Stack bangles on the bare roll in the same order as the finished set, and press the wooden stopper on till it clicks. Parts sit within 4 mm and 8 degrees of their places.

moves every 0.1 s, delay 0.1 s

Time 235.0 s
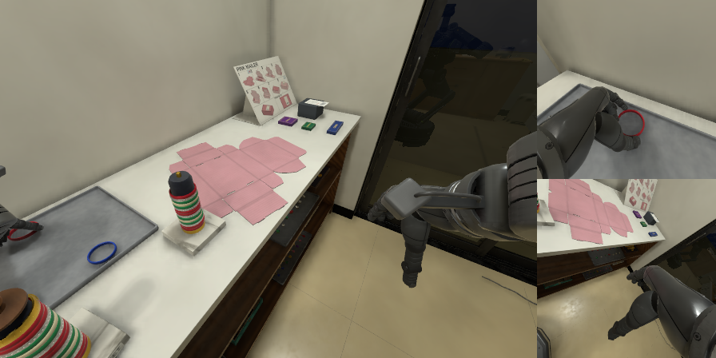C538 R546568303500600500499500600096t515488623i521606624m504606625r487607622l472604602e619551272 L341604339490582556598499519038t515491625i515418625m506457568r490459561l479460555e363551240

L525476509501516500500
L529472511501519500500
L530472511501520499500
L532473510501520499500
L533473509501521500500
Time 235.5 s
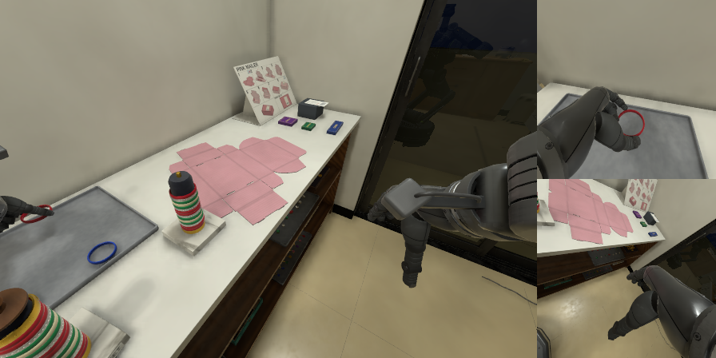C537 R546568303500600500499500600096t515488623i521606624m504606625r487607622l472604602e619551272 L354593345506582558600498493038t515491625i515418625m506457568r490459561l479460555e362550237

L534474508501521500500
L533475507501520499500
L535476506500521499500
L536476505501521499500
L536477504501521500500e500493503
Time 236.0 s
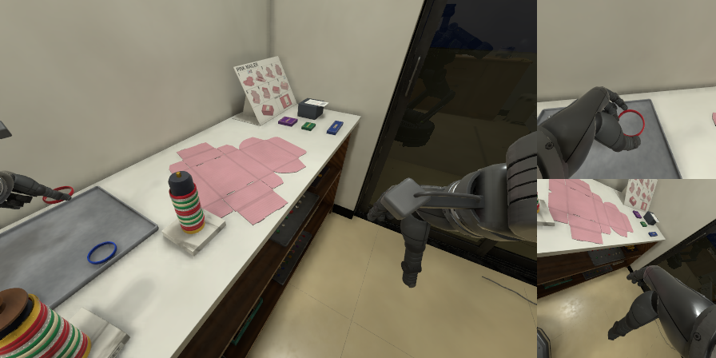C537 R546568303500600500499500600096t515488623i521606624m504606625r487607622l472604602e619551272 L371581349526581553591498459038t515491625i515418625m506457568r490459561l479460555e362549236

L537479503501520500500
L538480502501520500500
L539483501500520499500
L539482501501521499500
L539484499501521499500t501496500
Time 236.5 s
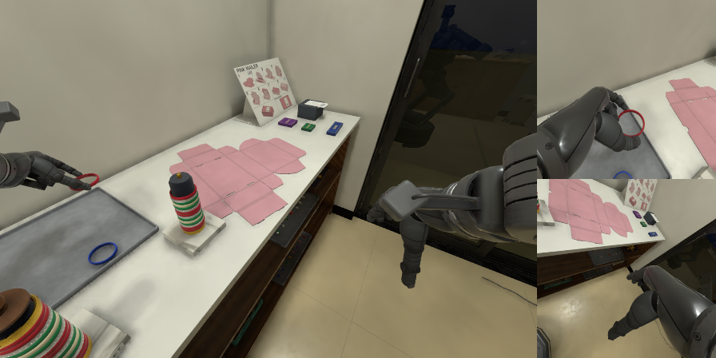C537 R546569304500600500499500600096t515488623i521606624m504606625r487607622l472604602e619552272 L390572351543580541571498430038t515491625i515418625m506457568r490459561l479460555e363547239

L540484497501521499500
L540486496500520499500
L541487496500520499500
L541488496501521499500e504492514
L541488496501521500500
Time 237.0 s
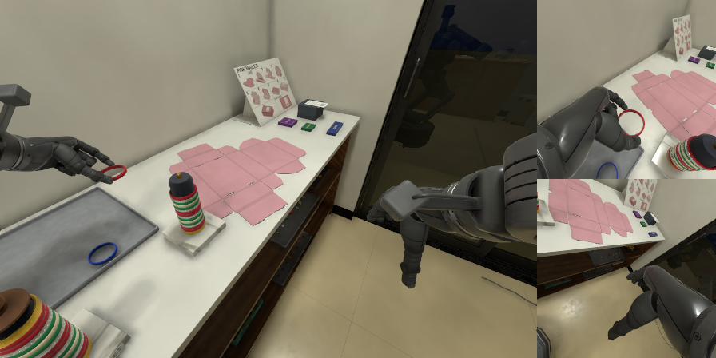C537 R546569304500600500499500600096t515488623i521606624m504606625r487607622l472604602e619552272 L410565349556579524542498409038t516491625i515418626m506457568r490459561l479460555e364545244

L541487496501520500500
L542488496500520499500
L542489496500520499500
L542491497501521499500
L541492498501521499500
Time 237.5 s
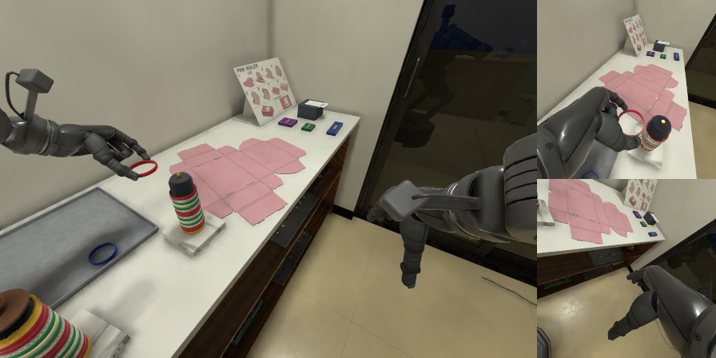C537 R546569304500600500499500600096t515488623i521606624m504606625r487607622l472604602e619552272 L430560347561579504508498400038t516491625i515418626m506457568r490459561l479460555e368542252

L536495498501519499500e513496524
L529497498501516499500e511497519
L520500499500511500500e508499513
L511500499500506500500e505500508
L506500500
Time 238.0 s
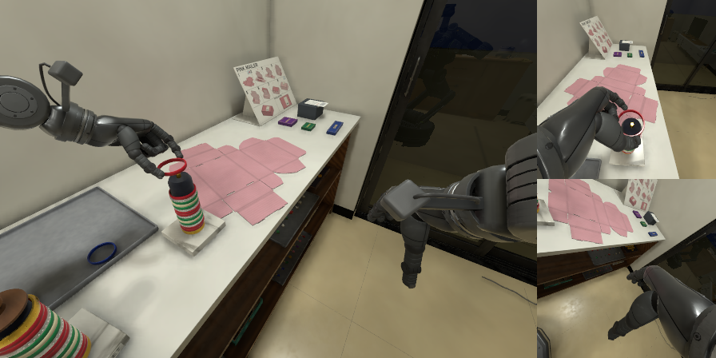C537 R546568303500600500499500600096t515488623i521606624m504606625r487607622l472604602e618551271 L446558346561578486479500402038t516491625i515418626m506457568r490459561l479460555e373541262

L502500499
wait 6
L500499499
hold
hold
L500508499
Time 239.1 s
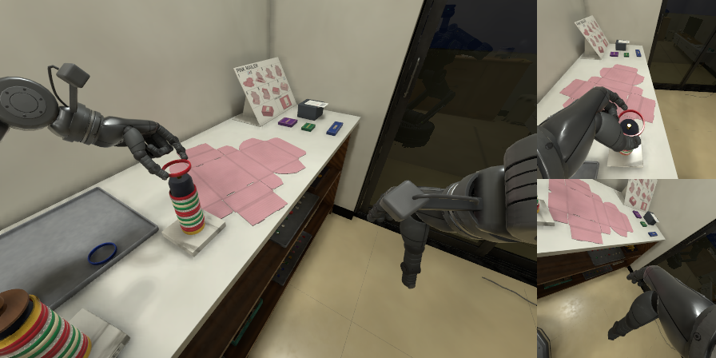C537 R546569304500600500499500600096t515488623i521606624m504606625r487607622l472604602e619552271 L448559346561578485477500403038t516491625i515418626m506457568r490459561l479460555e374541264

L500516500t499496500i500504500
L499520500
L499519500
L500519499
L501518498
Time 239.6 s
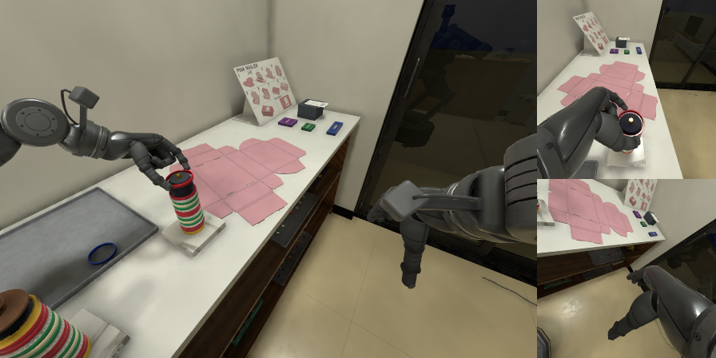C537 R546569304500600500499500600096t515488623i521606624m504606625r487607622l472604602e619552271 L447567346561578485477500403038t515491625i515419626m506457568r490459561l479460555e373544263

L501514499
L500509499
L500504499
hold
hold
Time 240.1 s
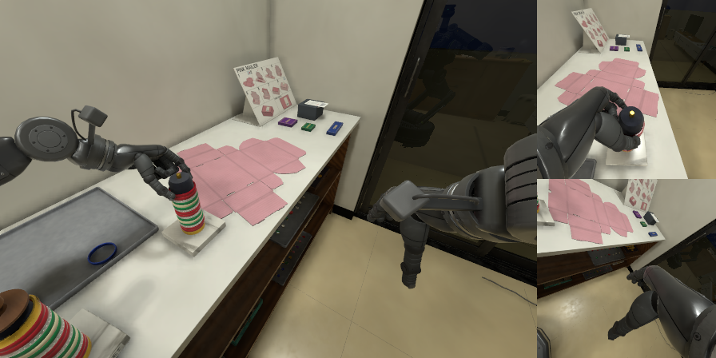C537 R546569304500600500499500600096t515488623i521606624m504606625r487607622l472604602e619552271 L447572346561578485477500403038t515491625i515418626m506457568r490459561l479460555e372546263

L500498499t500497500i500503500
L499497500t500499500i500501500
L496493500t500501500i500499500
L494487501501501500500t500502500i500499500
L495476500501503500500t500502500i500498500e502491502
L495470498500505500500t500508500i500491500m500500503r500500502l500500502
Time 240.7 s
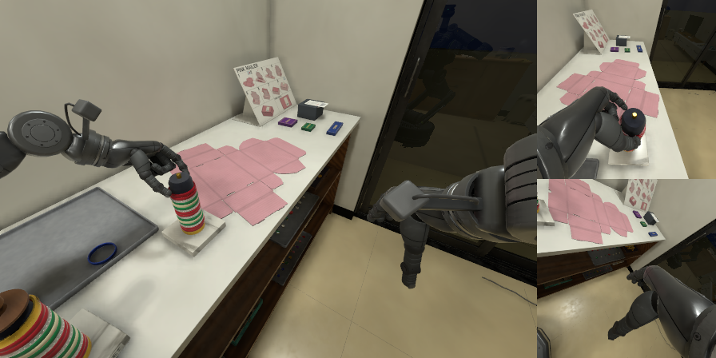C537 R546569304500600500499500600096t515488623i521606624m504606625r487607622l472604602e619552271 L446569346561578485476500403040t515492625i515418626m506457568r490459561l479460555e372546262

L482473491500507501500i500491500m500500504r500501503
L465484483501509501500t500505500m500500504
L453498478501511501500m500500503r500500502l500500502
L449509476500511501500i500499500r500500502
L449517475500511501500
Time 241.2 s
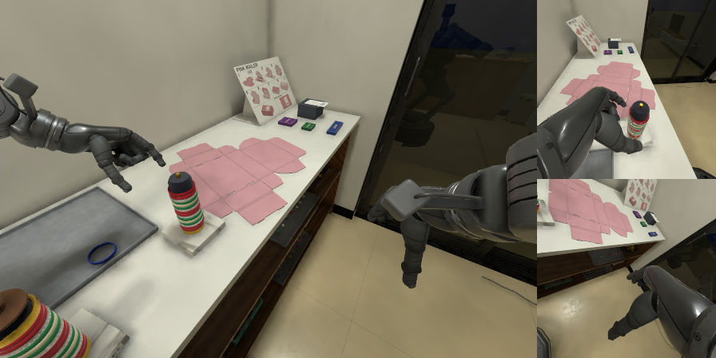C537 R546568303500600500499500600096t515488623i521606624m504606625r487607622l472604602e619551272 L431562340557579478462501407051t515499625i515408626m506457573r490459564l478460558e370545258

L451520474500511501500l500501501e490507479
L454521473500512501500l501501501
L455521472501511501500
L457525471500511501500
L458527470500511501500
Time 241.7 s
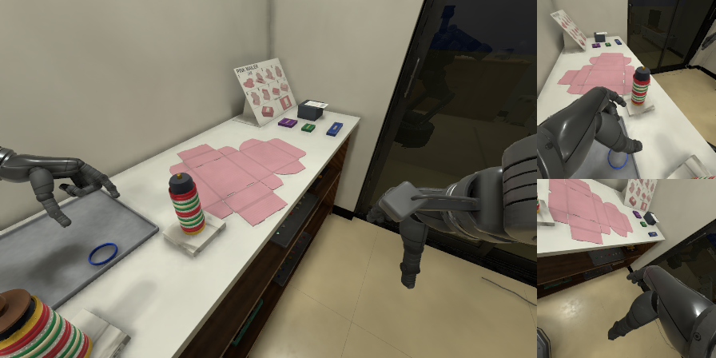C537 R546569304500600500499500600096t515488623i521606624m504606625r487607622l472604602e619552272 L407573327551580468446501416052t515499625i515408626m506457574r490460566l479461560e365550248

L462528469500512501500
L463530468501511501500
L467532467501511501500
L469534465500511501500
L473534465500512501500
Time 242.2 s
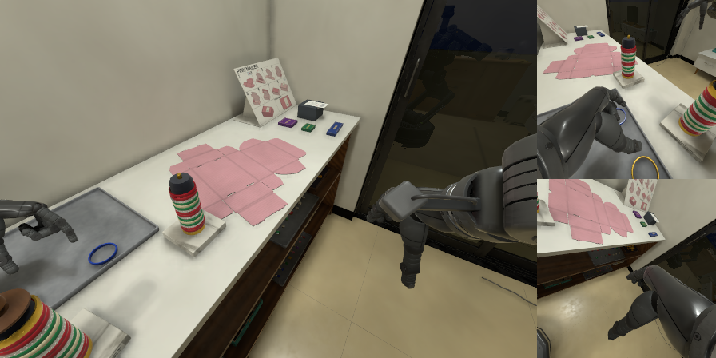C537 R546569304500600500499500600096t515488623i521606624m504606625r487607622l472604602e619552272 L388589311543581460431501428052t515499625i515408626m506457574r491460566l479461560e363553240

L477533467500511501500
L483528473500510501500
L488521479500507501500
L493513486500505501500
L497507492
